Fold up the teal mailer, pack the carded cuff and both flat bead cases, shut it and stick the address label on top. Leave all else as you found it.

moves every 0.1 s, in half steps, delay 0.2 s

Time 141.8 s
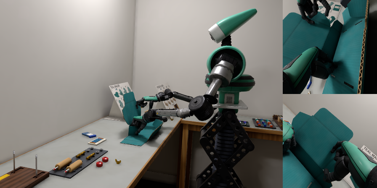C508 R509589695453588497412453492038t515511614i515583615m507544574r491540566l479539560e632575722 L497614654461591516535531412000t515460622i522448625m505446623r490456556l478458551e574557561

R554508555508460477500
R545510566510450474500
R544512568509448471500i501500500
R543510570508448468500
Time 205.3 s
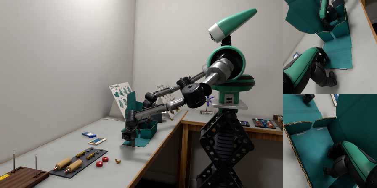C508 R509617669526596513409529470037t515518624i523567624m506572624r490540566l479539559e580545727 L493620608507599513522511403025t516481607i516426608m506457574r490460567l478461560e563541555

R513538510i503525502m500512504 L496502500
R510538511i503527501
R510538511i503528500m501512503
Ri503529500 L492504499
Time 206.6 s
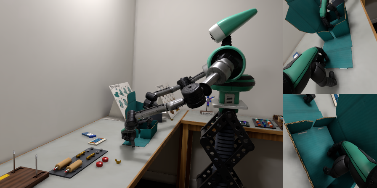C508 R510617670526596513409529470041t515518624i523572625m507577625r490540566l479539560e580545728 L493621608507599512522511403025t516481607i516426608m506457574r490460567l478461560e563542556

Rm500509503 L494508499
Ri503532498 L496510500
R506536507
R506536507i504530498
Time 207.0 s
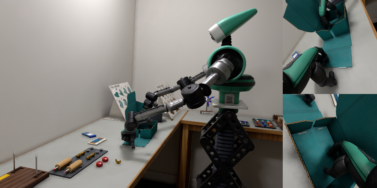C508 R510616670526596513409529470043t515518624i523575625m507577626r490540566l479539560e580545728 L493622608507599512522511403024t516481606i516426608m506457574r490460567l478461560e563542557

Rm499508502 Lt501500500
Ri504529498m499507502
L495508502
Ri504528498 L497508507
Rm499506501 L498508514t500500501
L500508520
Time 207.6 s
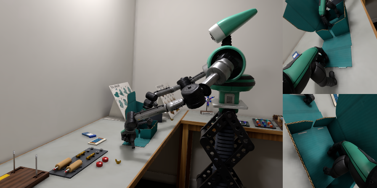C508 R510616670526596513409529470044t515518624i523576625m507577626r490540566l479539560e580545728 L493622608507599512522510403024t517481606i516426608m506457574r490460567l478461560e563542557

R506534507 L500508520
Ri504527498m499505501 L501510518
L501510518t500501501
Ri504526499 L500510515
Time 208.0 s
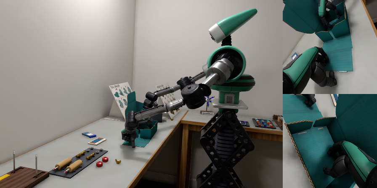C508 R510616670526596513409529470044t515518624i524576625m506578626r490540566l479539560e580545728 L493622611507599512522510403024t516481606i516426608m506457574r490460567l478461560e563543557

R504534506m499503501
Ri504525500 L500510511t501499500
Ri504525500 Lt501498500
Ri504525500 L500510511t502497499
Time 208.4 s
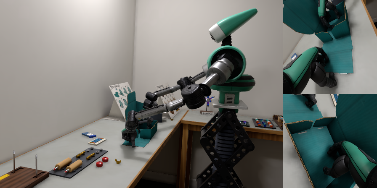C508 R510616670526596513409529470043t515518624i524576625m506577626r490540566l479539560e580545728 L493622612507599511522510403026t515483607i516426608m506457574r490460567l478461560e563543557

Ri503525499m500502501 L501510513
Lt503497499
Rm500501501 Lt503496499
hold
R508534506i503525500m501501501 Lt504495499
hold
L500502515
L501492518t505494498
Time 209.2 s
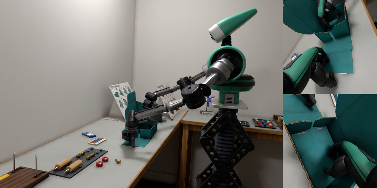C508 R510616670526596513409529470042t515518624i524574625m506576626r490540566l479539560e580545728 L493622612507599511522510403026t515483607i516426608m506457574r490460567l478461560e563543557

Ri502525500 L502482521
Rm501501501 L502476525t506493497
Rm501502500 L504474530
Ri503527499 L505476533t506493496
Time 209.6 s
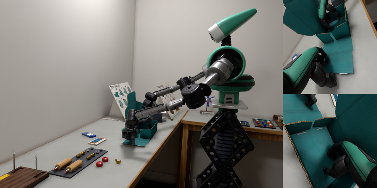C508 R509617670526596513409529470041t515518624i524573625m506575626r490540566l479539560e580545728 L493619612507599511521510403027t516483608i516426608m506457574r490460567l478461560e563541555

L504478535t505492496
L505482537t505492496
L505484542
L507490543
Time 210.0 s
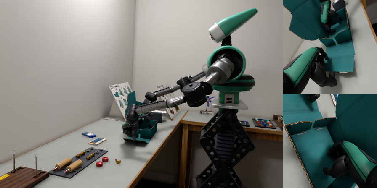C508 R510617670526596513409529471042t515518624i523574625m507576625r490540566l479539560e580545728 L494612614507599511521510403024t518481606i516426608m506457574r490460567l478461560e563539553

Rm500500501 L507496543
R506536505i504526500 L505502537501498498500
L501508527t500500501
Ri504525500m499500500 Lt499502502
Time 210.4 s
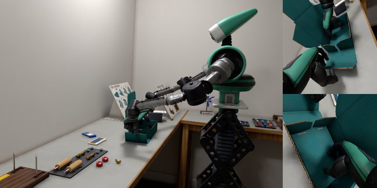C508 R510617670526596513409529470042t515518624i523575625m507576626r490540566l479539560e580545728 L495608621507599512522510403018t522475602i516426608m506457574r490460567l478461560e563538552

L498516505t498503503
Lt497504504
Lt497506504
Ri504525500 Lt496506504
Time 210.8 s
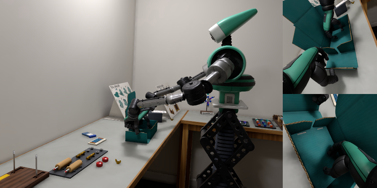C508 R510617670526596513409529470042t515518624i524574625m506575625r490540566l479539560e580545728 L496607622507599512522510403020t521476603i516426608m506457574r490460567l478461560e563538552

L498518505t496505504
Lt496504503
hold
hold
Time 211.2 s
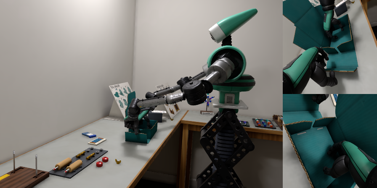C508 R510617670526596513409529470042t515518624i524574625m506575625r490540566l479539560e580545728 L496607621507599511522509403025t517482606i516426608m506457574r490460567l478461560e563537552

hold
Lt499499501
Ri504524501 L497516503t500499501
L496512489504500500500t500498501
Ri504524500 L497514472513500501500t501498501
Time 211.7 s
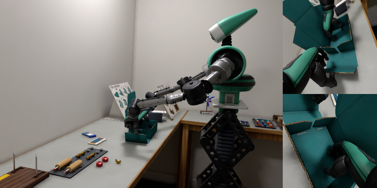C508 R510617670526596513409529471042t515518624i524574625m506575625r490540566l479539560e580545728 L496607621507599511522509403027t516483607i516426608m506457574r490460567l478461560e563537552

Ri504526500 L503528453524500506500t502498500
L507542444531498509500t502498500
Ri503528500 L506552457533498510500t500499499
L504550482529498509500
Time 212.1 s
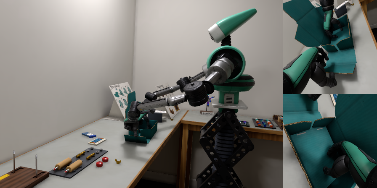C508 R509617670526596512409529470041t515518624i524572625m506575625r490540566l479539560e580545728 L496610615505598522521520404025t517481607i516426608m506457574r490460567l478461560e568541549

Ri503528499 L503538508522500505500
L504520526515500505500e503518512
Ri504529499 L505508537512500503500
L505498537508500501500
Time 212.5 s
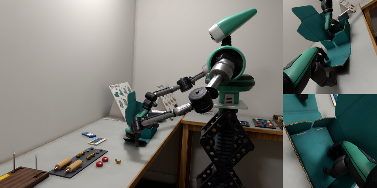C508 R509617670526596513409529470041t515518624i523573625m506576626r490540566l479539560e580545728 L497618613499592540521539410024t517481607i516426608m506457574r490460567l478461560e571547552

Ri504530499 L504482535
Rm500499500 L500468529
Ri504531498 L500460524
L499456522498500499500
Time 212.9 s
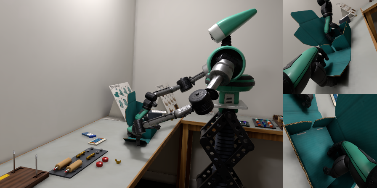C508 R509617670526596513409529470041t515518624i523573625m506576625r490540566l479539560e580545728 L499615620498590544520544412025t517481607i516426608m506457574r490460567l478461560e572547551

L497456523496502498500
Rm500501500 L495456526t500499499
L494460532497504497500l500500499
L494462537497506497500
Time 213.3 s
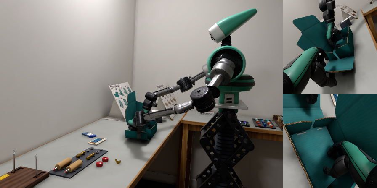C508 R509617670526596513409529470041t515518624i524574624m506575625r490540566l479539560e580545728 L500606624498591542519542411026t516482607i516426608m506457574r490460567l479461560e572543548

L495466541497506497500t501497498
L495472546497506497500t501496498e479488508
L495480550497506497500t500496498l499501501e476490514
Ri504528499 L496484553497504497500t499496498
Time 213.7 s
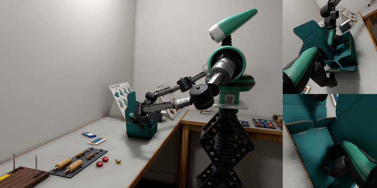C508 R510617670526596513409529470042t515518624i523575624m506576625r490540566l479539560e580545728 L501598631500592540516539410027t518483607i516426608m506457574r490460566l479460559e569540548

L498488554497504497500t499496498
L498490548496504498500
L495490535496504498500t499496497
Ri504527499 L490486509
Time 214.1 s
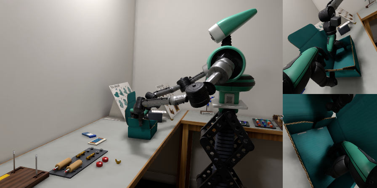C508 R510617670526596513409529470042t515518624i524575624m506576625r490540566l479539560e580545728 L503595641502593537513537408025t518482607i516426608m506457574r490460567l479461560e565540551

L486480472t499495496r500500499
Ri504527500 L484478434t499495496l499501500
L482484402503498497500
Ri503527500 L484496388503496497500
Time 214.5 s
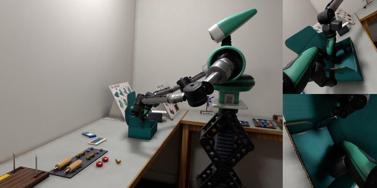C508 R509617670526596513409529470041t515518624i524574624m506575625r490540566l479539560e580545728 L502592639502593536511535407023t516479606i516426608m506457574r490460567l479461560e566537549

Ri503526500 L487504387505494498500t501502501l500499500e530478463
L488506400504496500500t501503502e525480469
L490506425504496500500t501503502e517488481
Ri503525500m501500500 L493506453t499502501l501500500e511496490
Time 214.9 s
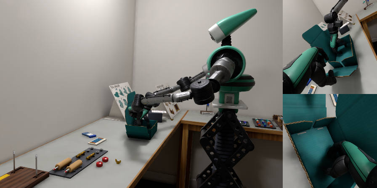C508 R509617670526596513409529470042t515518624i524574624m506575625r490540566l479539560e580545728 L500590617502592539514538409022t517478605i516426608m506457574r490460566l478461560e572533541

L494506480e503498497
L494506493
Ri503525501
Ri503524501
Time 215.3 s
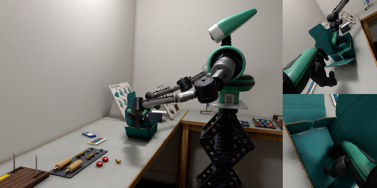C508 R509617670526596513409529470042t515518624i524574624m507575625r490540566l479539560e580545728 L499590609501591540515540410024t516481606i516426608m506457574r490460566l479461560e573533540

Lt500500501i500499501m500500501
Rm499500500 Lt502503507i500494509m500500509
Lt502511515i501483516m499491530
Lt499522516i505475514m499463545
Lt499525509i506480507m501441538
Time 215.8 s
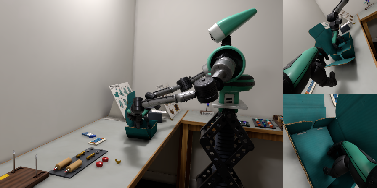C508 R509617670526596513409529470041t515518624i523573625m506575625r490540566l479539560e580545728 L499590609501592540515540409034t518485615i516417619m506456588r490460566l479461560e573533540

Lt500518502i505489501m501449518
Ri504525500 Lt499508499i503495499m501476502
Lt498504499m500491499
hold
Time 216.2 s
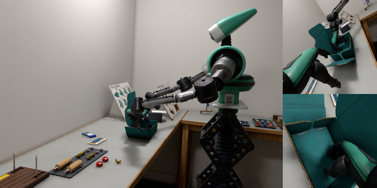C508 R509617670526596513409529470041t515518624i523573625m506575625r490540566l479539560e580545728 L499590609501592540515540409096t517510624i523396625m506397626r490460566l479461560e573533540

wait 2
L498510490502496501500t500496501i500505501m500505500
L503516479501494503500t500490502i500511501m500511500
L506520472500492504500t500488501i500510500m500512500
Ri503525500 L504520471500492504500t500487500i501507499m500512500
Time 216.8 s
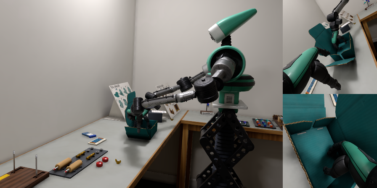C508 R509617670526596513409529470041t515518624i524573625m506575625r490540566l479539560e580545728 L499591608500591541517540410096t515510624i523400626m506397625r490460566l479461560e575532539

L504520471501490503500t500490500i501507499m500512500
L505520474501490503500t500497500i500499500m500501500
L505520474500492504500t500491500i500505500m500505500r500500499l500500499
L505522474500492504500t500498500i500502500m500503500r499500500l500500499
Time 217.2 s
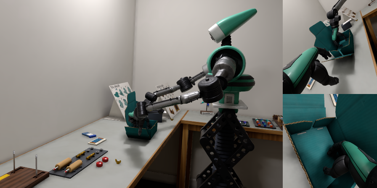C508 R509617670526596513409529470041t515518624i524573624m506575625r490540566l479539560e580545728 L501595602494591541521541411067t515495625i524411626m506413625r490460566l479461560e579531536

L506528483501492503500t500497500i500503500m500505500l500501500
L508534497499492502500m500501500r500500501l500500501
L508538521499496502500t500488499i499505500m500505499r500499499l500500499
L510536542t500499500i500501500m500501500r500499500l500499500
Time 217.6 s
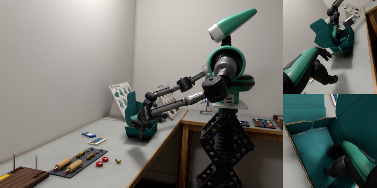C508 R509617670526596513409529470041t515518624i523574624m506575625r490540566l479539560e580545728 L503599598489591541525543413061t515491625i524413626m506416625r490460566l479461559e582531534

L511518553500502500500t500497500i500502500m500502500
L513496554500504500500t500505500m500498501r500500501l500500501e493496501
L510480555500506500500
Ri503524501 L511476553
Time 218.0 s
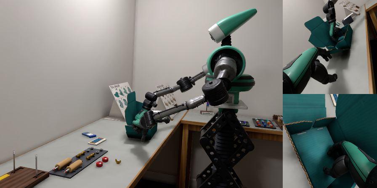C508 R509617670526596513409529470041t515518624i523573624m506575625r490540566l479539560e580545728 L505604606488591541525542413054t515486625i523416626m506418625r490459566l478460560e582533536

L513476554501506498500
L510476555501506498500
L509482559501510498500
L508490561500512500500
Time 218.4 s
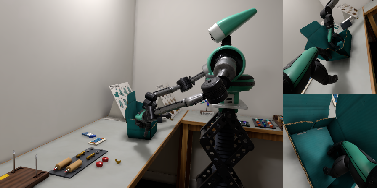C508 R509617670526596513409529470041t515518624i523573625m506575625r490540566l479539560e580545727 L509599617490591541522543412058t515489624i523417626m506417626r490460566l478461560e581532536

L506498560500512500500i501500499
L504506559500512500500
L503510552498512499500
L502516545496514498500e473516527
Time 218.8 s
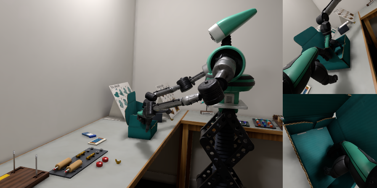C508 R509617670526596513409529470041t515518624i523573625m506575625r490540566l479539560e580545727 L512597629493591542515542411057t515489624i524418625m506417626r490460566l478461560e577536540

Ri504525500 L497522540492516499500i501496501e466514531
L490528537486518498500i501495501
L487534529473516497500i500495501
L483536519463516499500i500498500m500499500
